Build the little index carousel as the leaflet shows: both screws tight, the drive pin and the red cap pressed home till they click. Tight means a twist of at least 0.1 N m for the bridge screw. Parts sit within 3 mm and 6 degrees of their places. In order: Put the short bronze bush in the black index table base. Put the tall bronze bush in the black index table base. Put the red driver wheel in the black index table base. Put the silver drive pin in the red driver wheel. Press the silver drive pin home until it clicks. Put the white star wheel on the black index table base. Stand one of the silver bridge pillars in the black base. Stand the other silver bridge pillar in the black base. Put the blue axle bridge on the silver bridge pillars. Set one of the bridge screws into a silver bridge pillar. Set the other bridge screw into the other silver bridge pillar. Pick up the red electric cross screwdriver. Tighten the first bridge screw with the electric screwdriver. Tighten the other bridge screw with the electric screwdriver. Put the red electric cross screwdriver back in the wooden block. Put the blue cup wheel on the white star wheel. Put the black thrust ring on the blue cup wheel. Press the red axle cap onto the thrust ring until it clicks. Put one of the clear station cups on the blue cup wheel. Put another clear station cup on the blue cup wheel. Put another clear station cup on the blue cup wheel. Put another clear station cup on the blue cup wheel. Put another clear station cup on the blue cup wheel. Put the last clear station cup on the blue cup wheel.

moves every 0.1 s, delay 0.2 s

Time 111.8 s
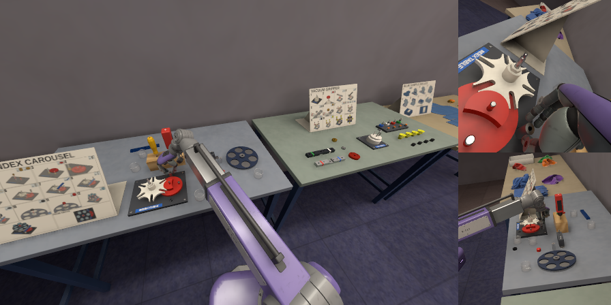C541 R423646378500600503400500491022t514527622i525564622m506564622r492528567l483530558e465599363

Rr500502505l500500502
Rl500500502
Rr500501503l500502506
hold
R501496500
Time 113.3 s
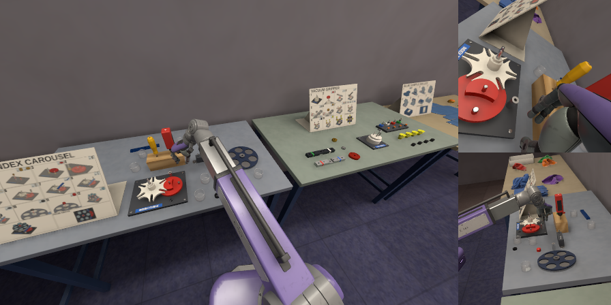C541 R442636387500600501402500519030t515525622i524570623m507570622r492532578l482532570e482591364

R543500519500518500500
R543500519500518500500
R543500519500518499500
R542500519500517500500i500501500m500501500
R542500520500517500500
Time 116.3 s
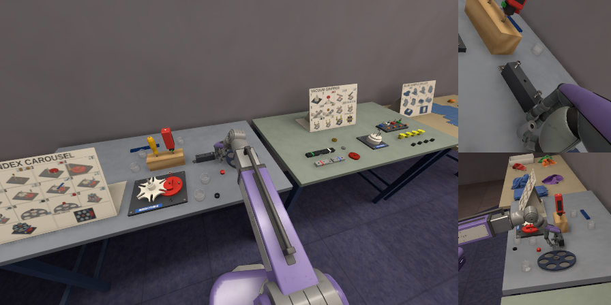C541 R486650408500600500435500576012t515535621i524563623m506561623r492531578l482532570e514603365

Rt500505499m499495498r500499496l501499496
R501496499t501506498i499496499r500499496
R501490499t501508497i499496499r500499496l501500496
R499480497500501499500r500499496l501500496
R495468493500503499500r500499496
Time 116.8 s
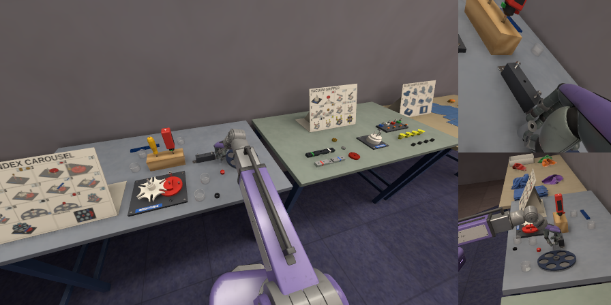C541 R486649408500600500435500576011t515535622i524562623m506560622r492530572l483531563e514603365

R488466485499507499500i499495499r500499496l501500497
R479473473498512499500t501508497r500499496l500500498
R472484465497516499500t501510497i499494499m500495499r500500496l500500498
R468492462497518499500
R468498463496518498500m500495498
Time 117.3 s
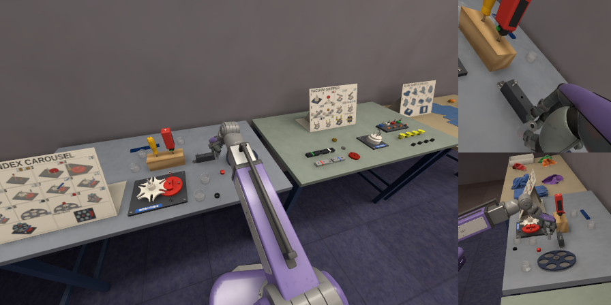C541 R480636400502600498445503584010t515535621i523562623m506560622r492528567l483531558e507592359

R469500462496518498500r499501497
R469499462496519499500
R469498463496518500500
R469499463496518500500
R469499462496518500500
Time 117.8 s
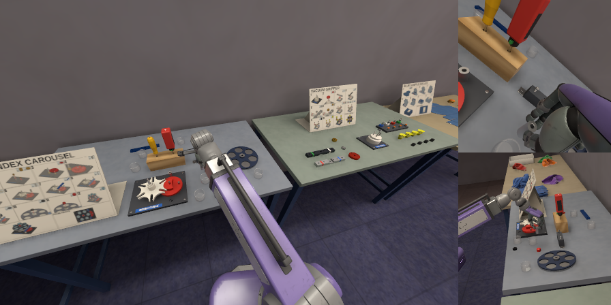C541 R463635380502600491476509597010t515535622i523561623m506559622r492529564l483531556e488590340

R470499462496518500500
R469499462496518500500
R469500463495518500500t501511496m500496499
R469501463495518501500
R473508467496516501500
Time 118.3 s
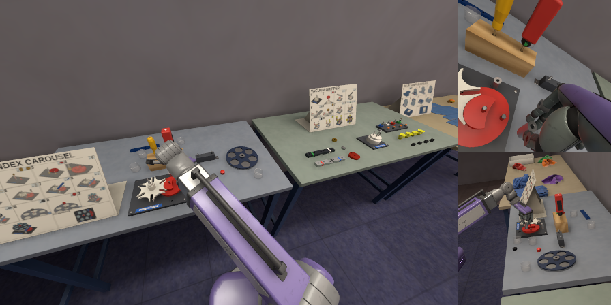C541 R447635360499599485509515598010t515535622i523561623m506559622r492529564l483531556e469589325

R478519472496513501500
R485524481497509501500
R493521491
R499512498499501500500
R501505500
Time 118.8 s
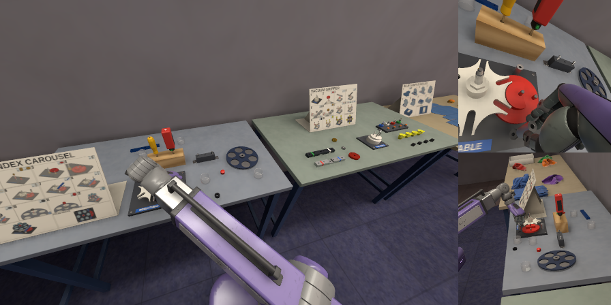C541 R435641346494598481530520593010t515535622i523561623m506560623r492529564l483531556e454593315

hold
hold
hold
R500500499501500500500
R500501499
R499502498502500500500
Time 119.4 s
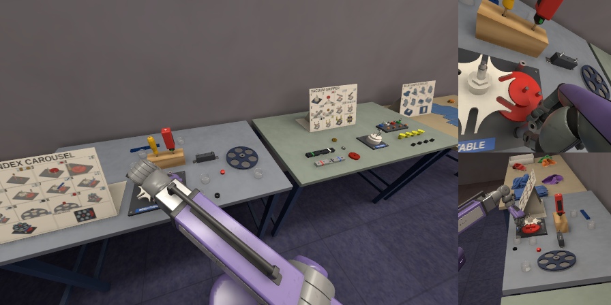C541 R435645346493598480531521593010t515535622i523561623m506560623r492529564l483531556e454596315

R499503498
R500503499501500500500
R501503500
R501502501
R502500502
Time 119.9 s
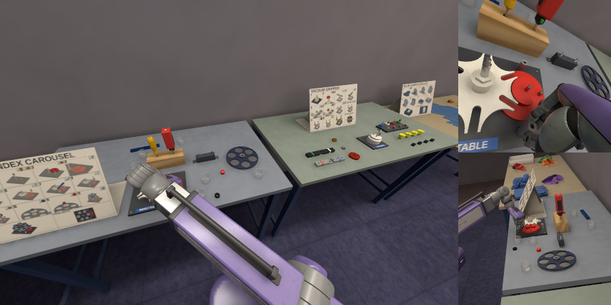C541 R434647345494598483531519593010t515535622i523561623m506560623r492529564l483531556e453597314

R502499503
R502499503501500500500
R501499500505500499500
R500499496509500497500
R499500495510500496500
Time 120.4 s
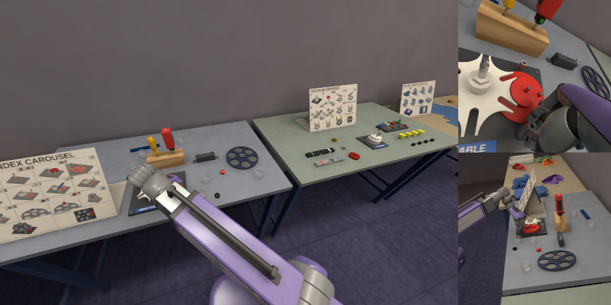C541 R435647346494598484531518593010t515535622i523561623m506560623r492529564l483531556e453598314

R499500496510500497500
R499500496509500497500
R499500495508501497500
R500500496
R500500498501500500500
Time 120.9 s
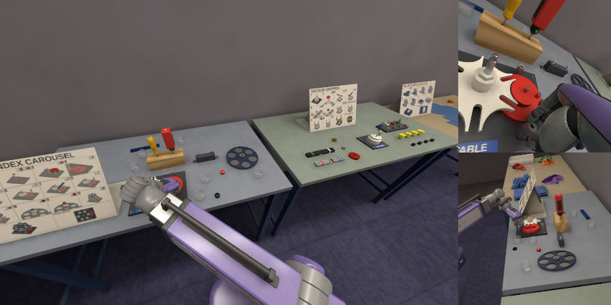C541 R434647344500600500532500595010t515535622i523561623m506560623r492529564l483531556e451601306

hold
hold
hold
R501500499t500505498i500497499m500498499r500500499
Rt501500500i500501500m500501500r500501500l501500500
R501500500t500499500r499500500l499500500
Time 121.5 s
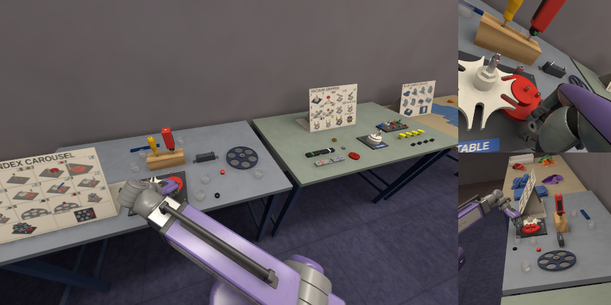C541 R434648344500600502532498595010t515535622i523561623m506560623r492529564l483531556e450602304

Rm500501500r500500499l499500500
Rt500499500i500501500m500501500r500500499l500500501
R501498500i500501500m500501500l501500500
R501494500t500495500i500505500m500505500r500500501l501500501
R501490500t500492500i500507500m500508500r500500503l501500505
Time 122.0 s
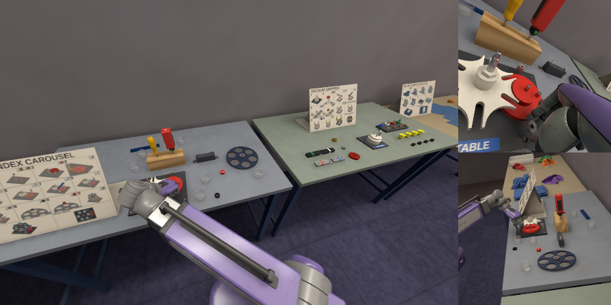C541 R434648344500600502532498595014t515533622i524563623m506562623r492529564l482531556e450603304

R501488500t500493500i500506500r499501510l500501510
R501489500i500503500l500501507
R501492500
Rr500501503l500500505
Rr500501503l500500505
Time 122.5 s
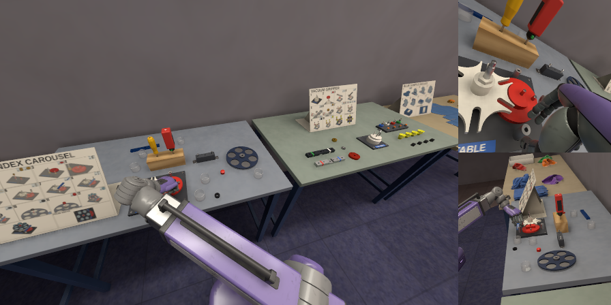C541 R434643344500600502532498595029t515526622i524570623m506570623r491530573l482531564e450599304

Rr500501503l500501505
hold
R501497500
R501491500
R504484507500499500500l500501501
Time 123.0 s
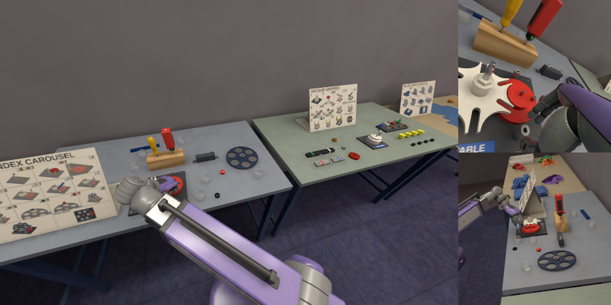C541 R434643344500600502532498595029t515525622i524570623m506570623r491531578l482532569e450598304

R508478518500496500500
R512478531499494500500t500499500i500501500m500501500
R516484542499492500500
R519490548500491501500
R520492550500490501500
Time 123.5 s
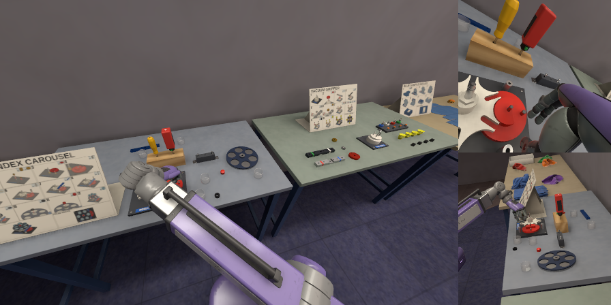C541 R437634353500600501526499596030t515525622i524570623m506570623r491531578l482532570e453592310

R520492550500490500500t500499500i500501500m500501500
R520492550500490500500
R520492550500490500500
R520492550500490501500
R520492549500490501500t501499500i500501500m500501500
